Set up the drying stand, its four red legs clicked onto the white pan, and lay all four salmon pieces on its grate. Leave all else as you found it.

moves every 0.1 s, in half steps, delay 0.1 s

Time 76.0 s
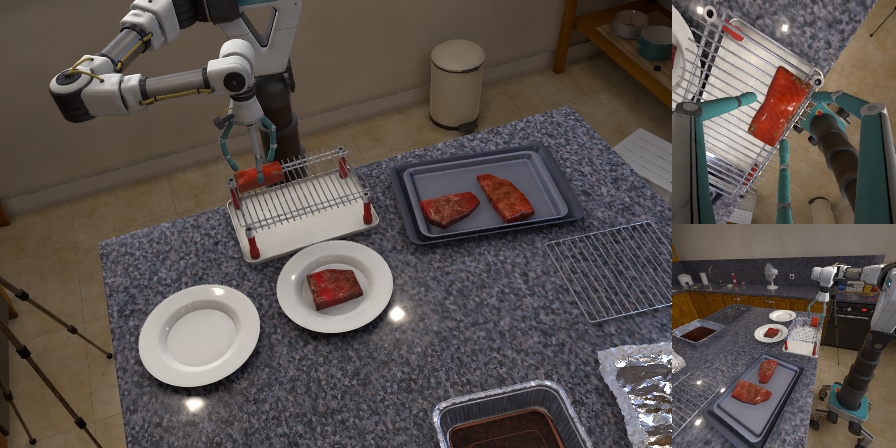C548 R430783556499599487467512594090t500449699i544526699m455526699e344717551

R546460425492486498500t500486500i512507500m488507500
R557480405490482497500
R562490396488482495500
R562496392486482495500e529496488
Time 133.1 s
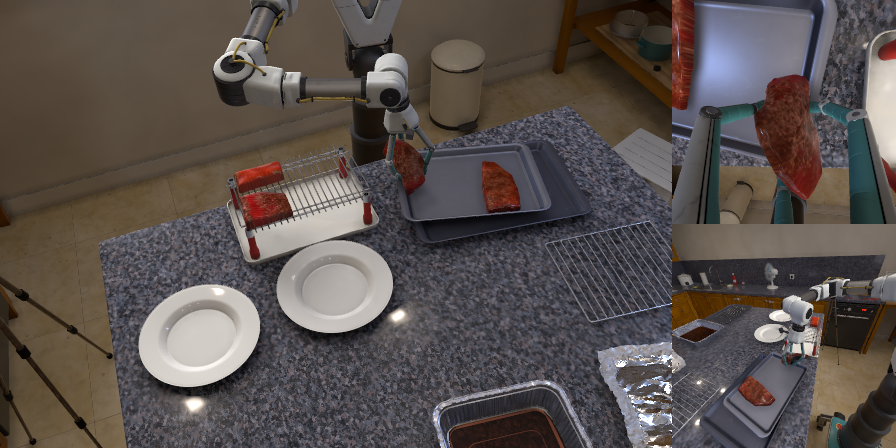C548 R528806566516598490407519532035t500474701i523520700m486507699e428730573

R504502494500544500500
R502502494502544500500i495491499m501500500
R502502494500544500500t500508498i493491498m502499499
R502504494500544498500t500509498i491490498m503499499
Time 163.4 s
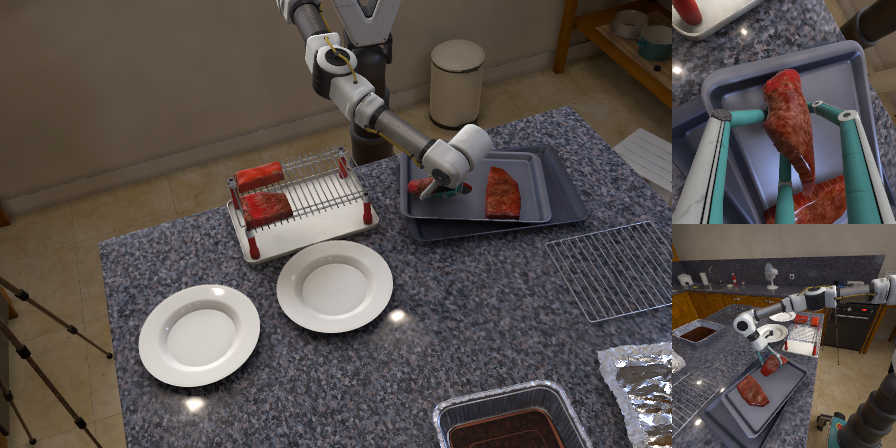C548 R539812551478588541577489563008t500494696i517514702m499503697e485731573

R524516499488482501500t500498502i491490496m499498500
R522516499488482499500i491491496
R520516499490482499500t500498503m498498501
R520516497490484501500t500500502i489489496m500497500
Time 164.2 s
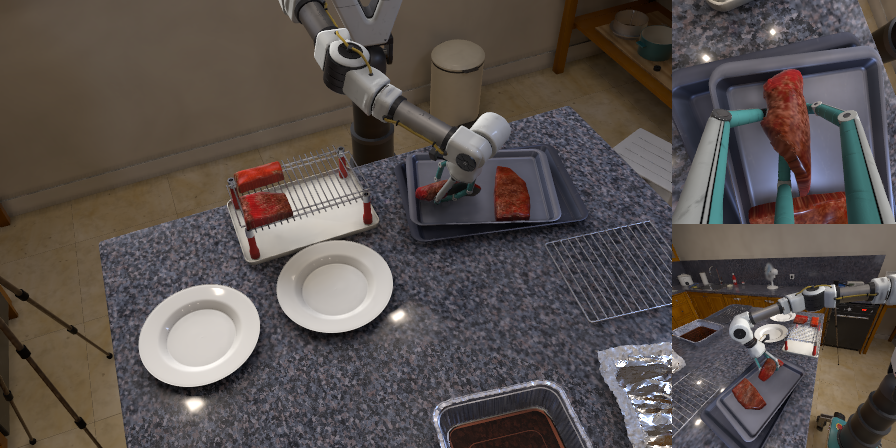C548 R545814548471592527564498577008t500491698i516514701m499501697e491728574

R502504502
hold
hold
Rt500501501i491491497m497501501
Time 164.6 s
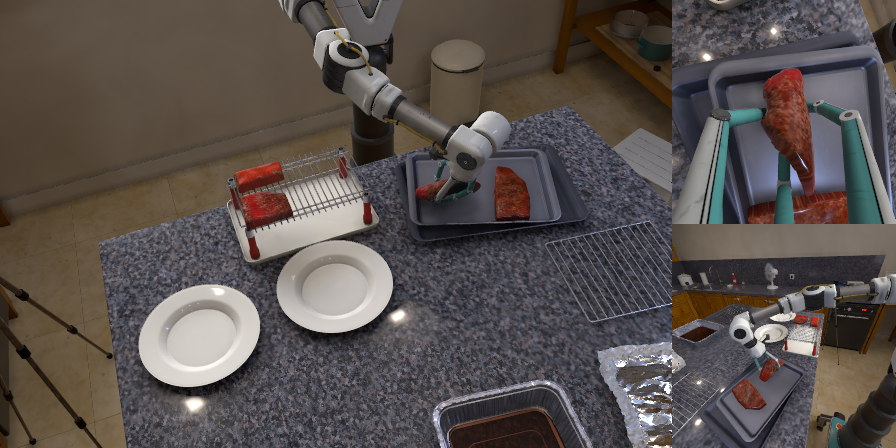C548 R545814549471592526563498577012t500490698i519515702m498502698e491728574

Ri490490496m498501500
hold
R502506500500498500500i491491497m498501501
R506510496496494498500
R510516491492490496500i490490497m499500501
R511516487488486495500i491490497m498500501
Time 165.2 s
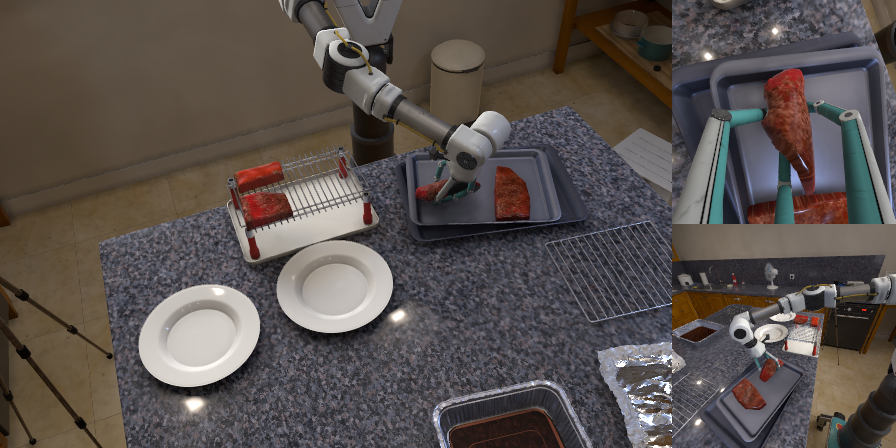C548 R545814548471592525562499579012t500490698i519516702m498503698e491728574

R513516485488484495500m497500501
R515514483488484495500i491490496
R517516481488484495500t500498501i491490496
R519516483488484495500t500499501i489489496
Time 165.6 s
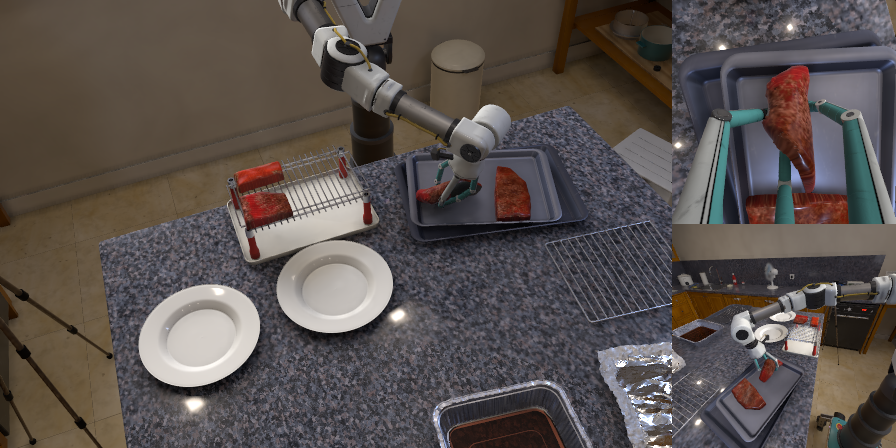C548 R547815545472595514554503584015t500491698i524518702m499502697e490726574

R519516487486484495500t500502500i483486495m500499500
R522508495486484495500t500508498i479484493m506496497
R522510499488486495500t500513496i474480489m512492494
R526512499i474481490
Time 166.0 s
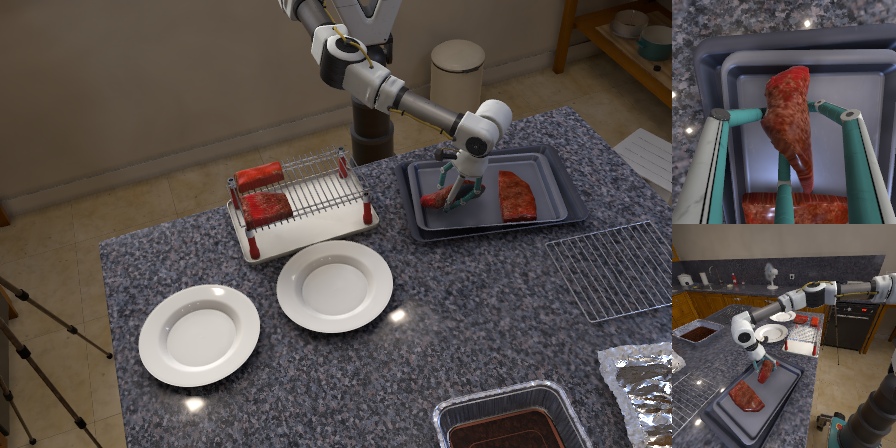C548 R550816542474596504546509588009t500490698i517513701m502500695e490724573

R526510501t500511497i480485492m506496497
R526510503498498498500t500502501i491493498m495502503
R526512505i491493498
R526514505t500502500i491494498
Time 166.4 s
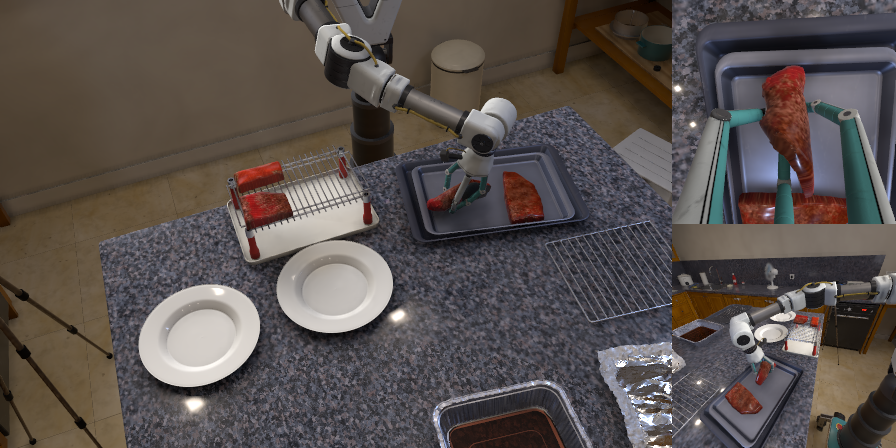C548 R553816542474597502545510589008t500490698i517511700m501500696e493725574

R524514505t500502500i492494498m496502501
R526514507t500502500i491495498
R526514507i489496497
R526514507t500507499i483493495m502499499
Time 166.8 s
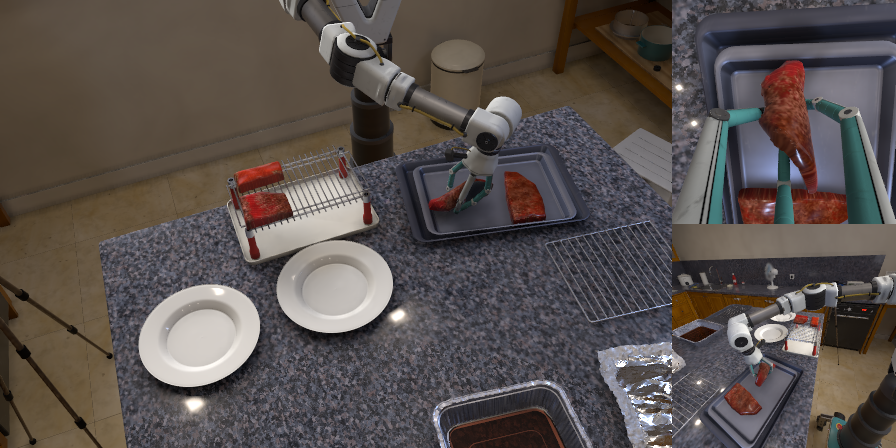C548 R556816542474597502545510589014t500487699i522510701m498501697e497725576

R524514507t500512497i477490493m508496497
Rt500517494i470486489m514492493
R518514505t500517495i470486489
Rt500513497i472488491m506496497
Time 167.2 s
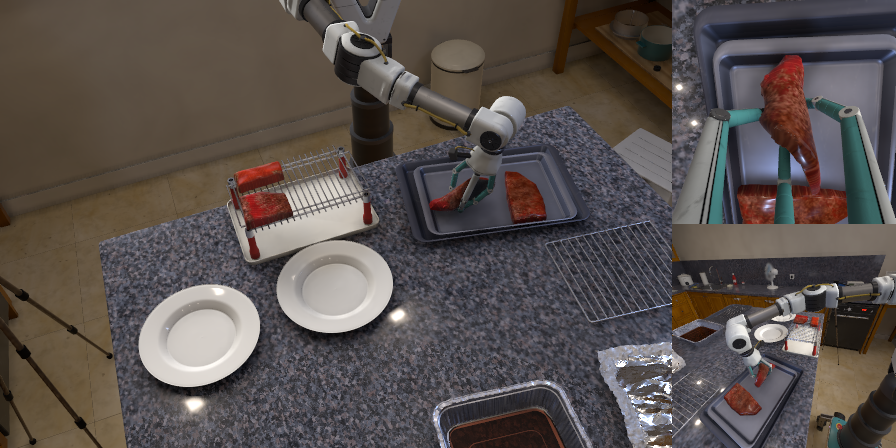C548 R558817543474597502545510589012t500491697i522508700m505498694e499726577

hold
Rt500510497i475490492m503497498
Rt500508498i478491493m501498499
Rt500507499i480492494m500499500
Rt500506499i481493495m499499501
hold
R510516505t500505499i482493495m499500500
R510520503i483494496m498500501
R514524503t500504500i484495496
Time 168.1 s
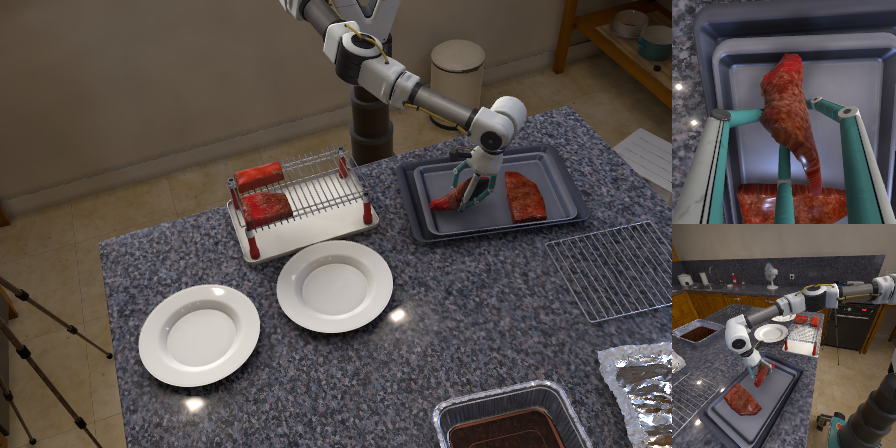C548 R558817543474597502545510589010t500491697i521508700m503499695e500726578

R518526505t500507499i481493495m501499500
R522524505t500509498i478491493m503497498
R526524505i477491493m503497498
R528524504i476491493m503497498
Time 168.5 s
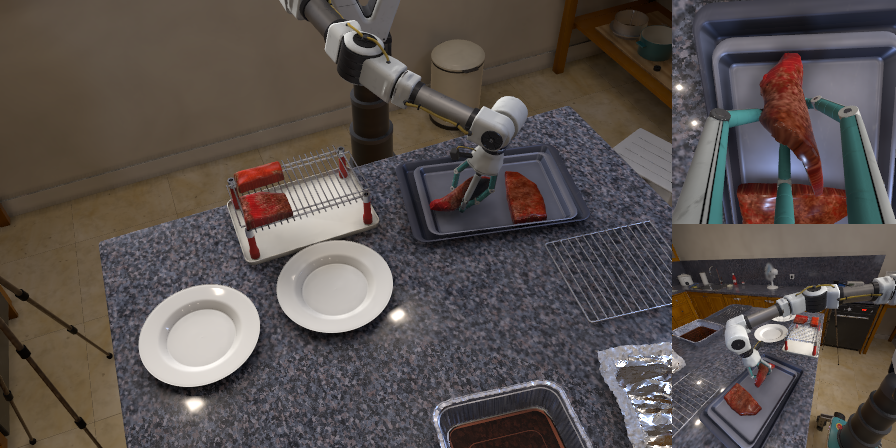C548 R559817543474597502545511589011t500490697i522507700m504499695e501726578

R530524506t500512497i472490491m506496497
R530524506t500513496i470489490m507495496
R530524506i469489490m507495496
R531524508
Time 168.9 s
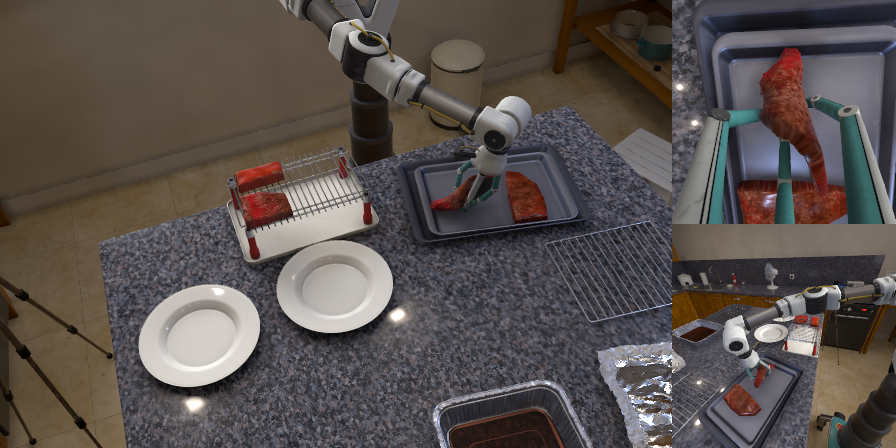C548 R561817542474596502545511589012t500491697i522506700m506498694e504727580

R533524508t500515496i467488489m508494496
R528524506t500516495i466488488m509493495
Rt500514496i471491490m506495497
Rt500510498i481495494m502497499
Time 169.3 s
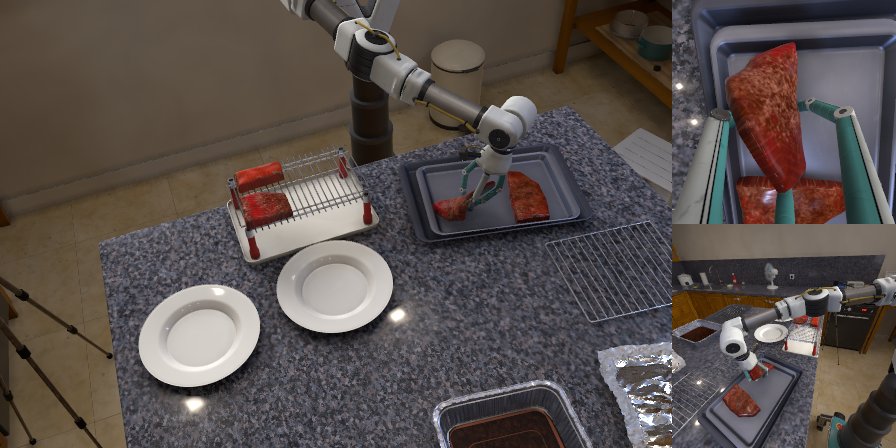C548 R564817543474597502545511589007t500493696i514502698m508497693e508727583

Rt500507500i485497496m498499501
Rt500505500i488499497m496501502
Rt500503501i490500498m494502503
R506524504t500501501i493500499m492503504
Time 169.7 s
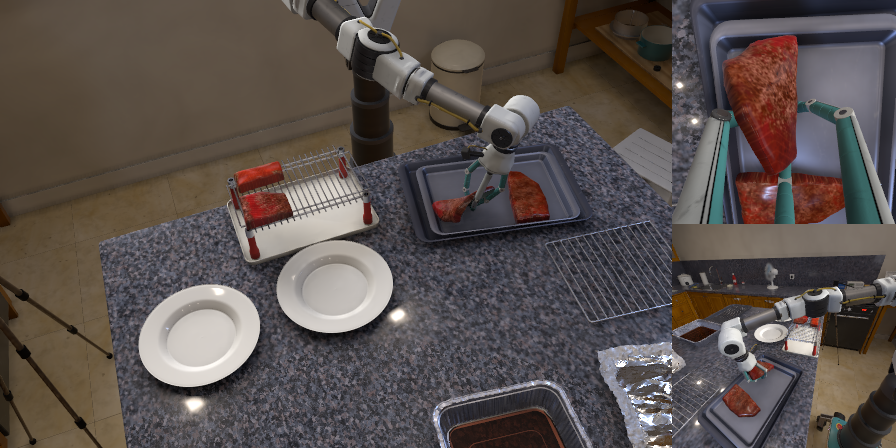C548 R565817543474597501545511589006t500493696i513504698m507498693e509727583

Rt500500502i494501500m491503505
Rt500499502i495501500m490503505
Ri496501500m489504505
Rt500498502i497501500
R504518504i497502500m488504505
R504510504
R504502504t500498502i498502500
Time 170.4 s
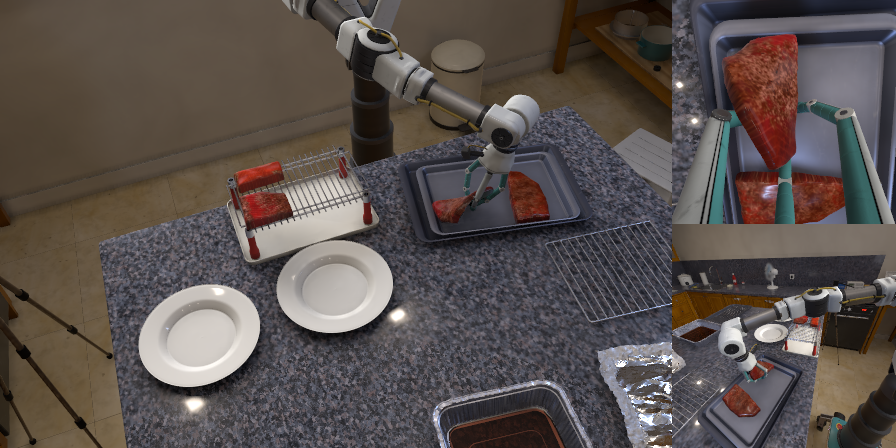C548 R565817543474597501545511589005t500492697i513505699m505500695e508727582

R502498504t500498502m490504504
R498496506502498494500t500495502i502502501m491503502
R493496510501496486500t500485502i510506501m481509503
R487494515501496480500t500476501i517510501m473515502
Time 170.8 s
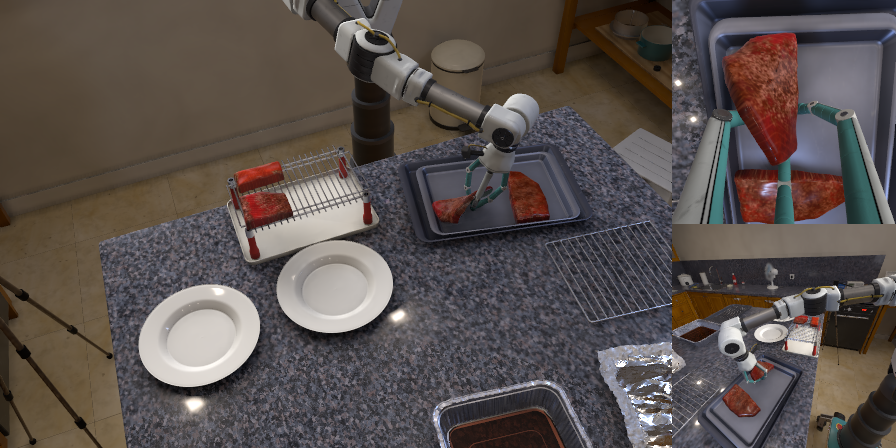C548 R566816544477597502544509589012t500486699i515509700m495503697e503726579

R481494517501496476500t500477500i516509500m473516502
R481494521501496476500t500484499m474516502
R483496521501496476500t500491499m479513502
R485496519501496478500m484510502
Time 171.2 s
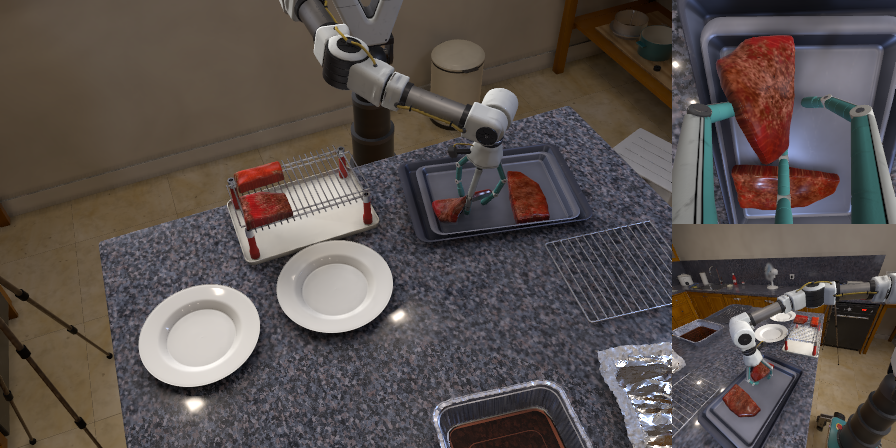C548 R564815546489599501542504591059t500462699i531518700m470516698e491724573

R485496515501496480500t500495500i503502500m488508501
R486496507499498486500t500490500i508505500m491506500
R488498499500500492500t500484500i512507500m495503500
R492498492t500480499i515508500m495503500
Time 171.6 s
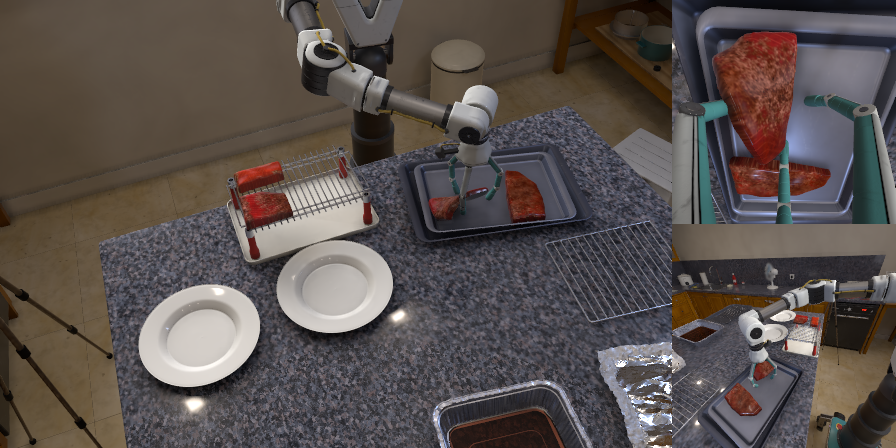C548 R562815548500600501540499592082t500452699i536521700m455527700e478725570

R493498490t500478499i515509500m492504500
R493498490t500477498i515509500m488506500
R493498490t500480498i513508500m488507500
R493500488t500487499
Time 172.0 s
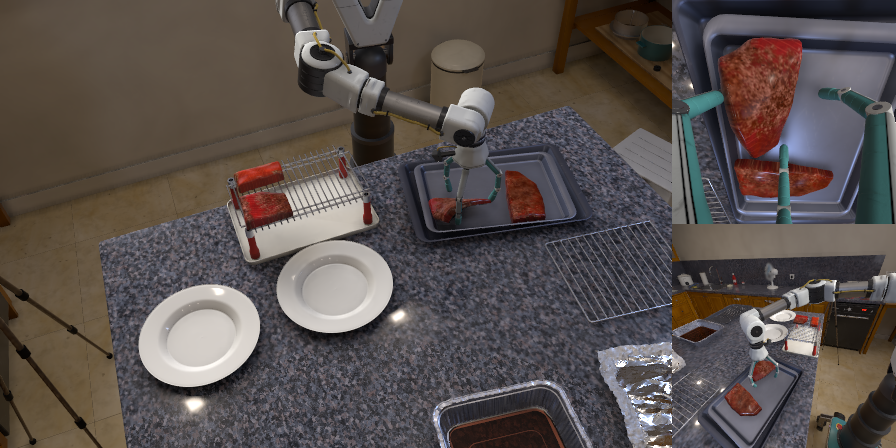C548 R561815545501600501540499591124t500423698i555532700m444532700e476725569

R495500488t500496500
R493500488t500501501
R493502486t500499501
R493502488t500505502i502501500m498501500
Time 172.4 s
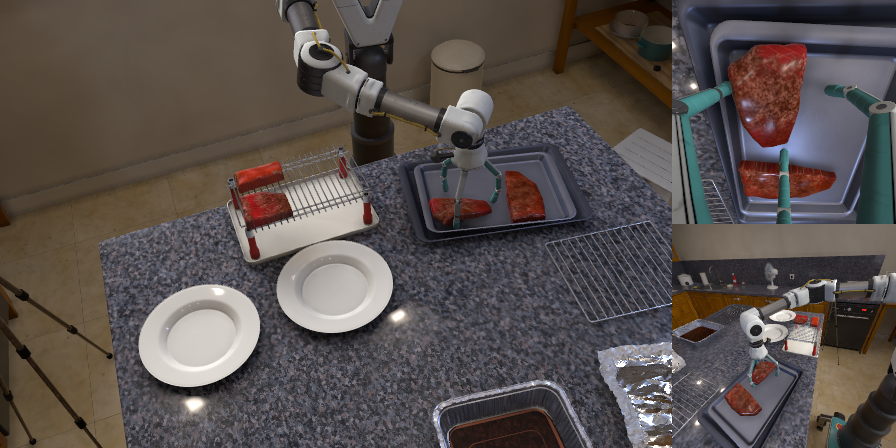C548 R560815544501600501540499591133t500421698i561535700m439535700e476725569

Rt500504501
Rt500504500
Rt500502500
hold
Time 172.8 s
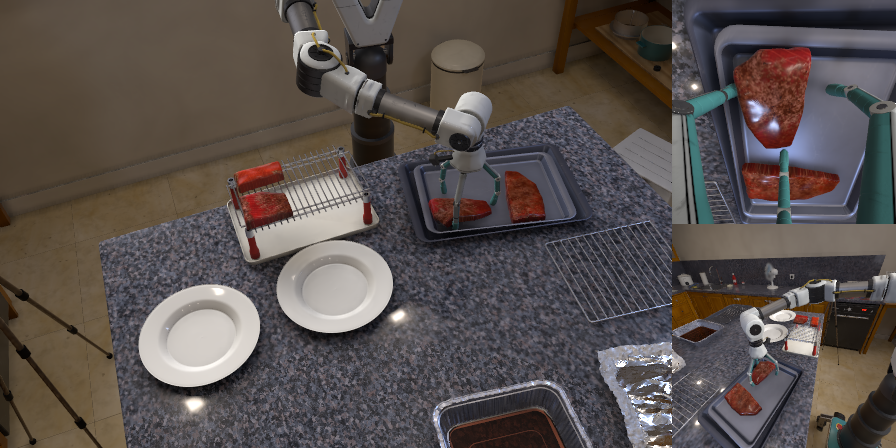C548 R559815542501600501541499591131t500428700i562536700m437536700e475725569

hold
R504498508500488500500
R507496514500476500500
R509496518498464500500t500500499
R509496522498458500500
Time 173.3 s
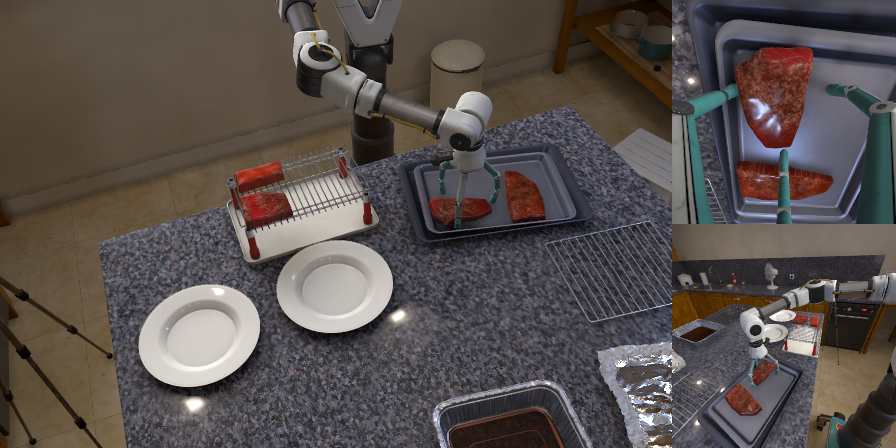C548 R559815544501600501530499596132t500428700i562536700m437536700e475725569

R509496524498454500500
R508496528498454500500
R506498532500456500500
R502498538500460500500
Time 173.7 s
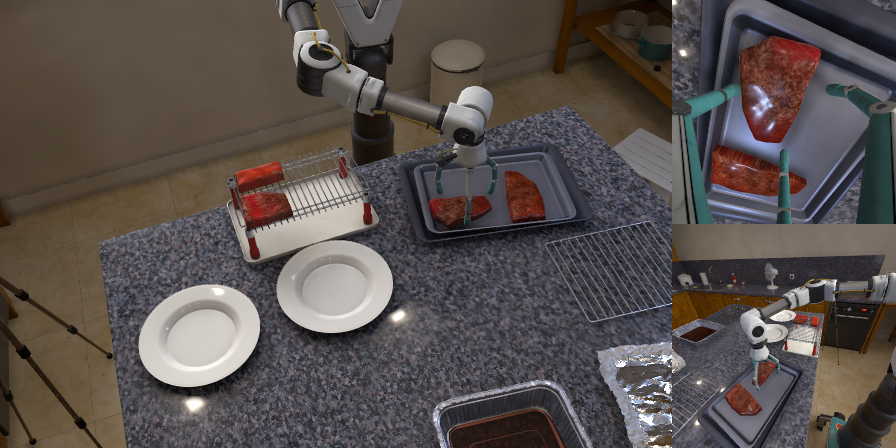C548 R561815547501600500506500600132t500427699i562536700m437536700e476724569

R500498540500460500500t500501501
R500498542500462500500
R500498540500462502500
R500494534500466502500
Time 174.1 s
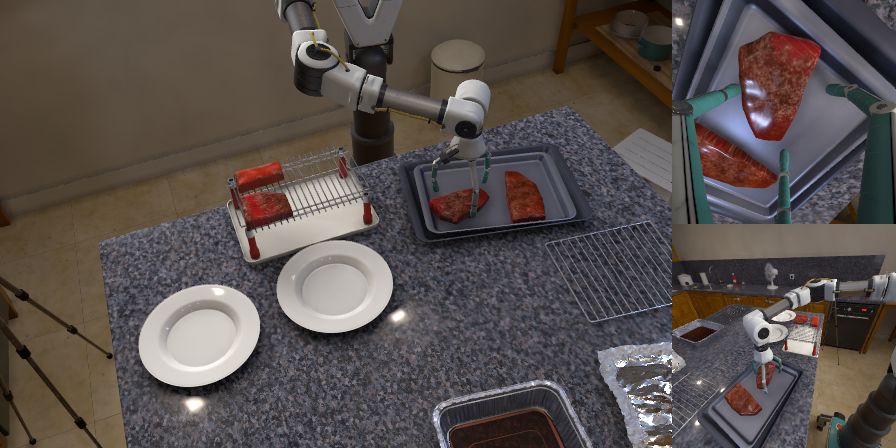C548 R560815553501600500481500598132t500427700i562536700m437536700e474724569

R503476516500468500500
R502456496500470500500t500503500i499499500m501499500
R497442486500466500500t500505500i497498500m503498500
R493442484500460500500
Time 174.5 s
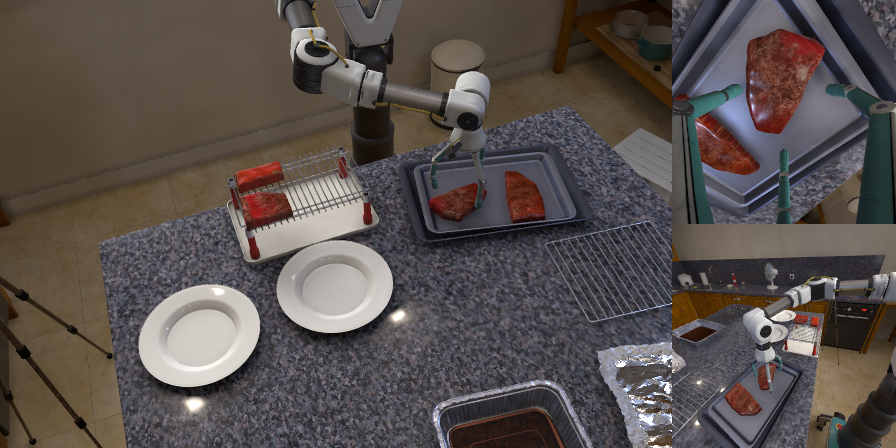C548 R560809555500600500460500592128t500430700i561535700m438536700e473721568

R493456486500456500500i497498500m503498500
R493472488500454500500t500504500i495497500m505497500
R495484488500454500500t500501500i499500500m501500500
R497490488500454500500t500504500i495497500m505497500
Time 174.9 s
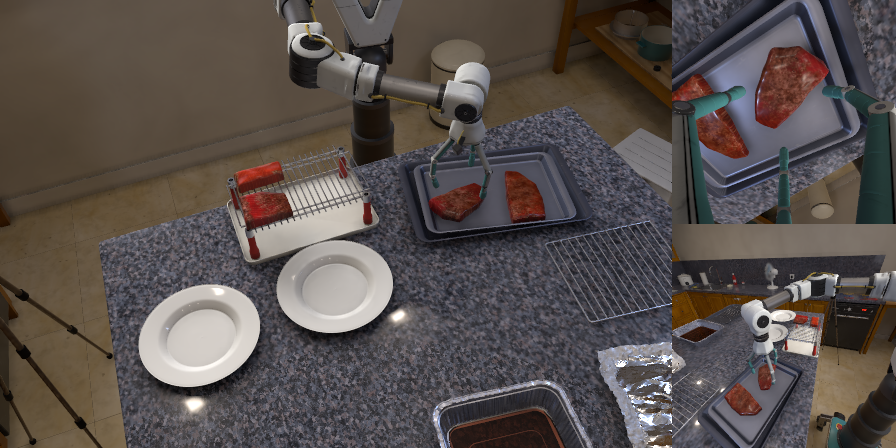C548 R559803552501600500436500577118t500434700i557533700m443533700e472718568

R497490488498454500500t500498500i501501500m499501500
R497490488498454500500
R497488490498454500500
R497488490500454500500
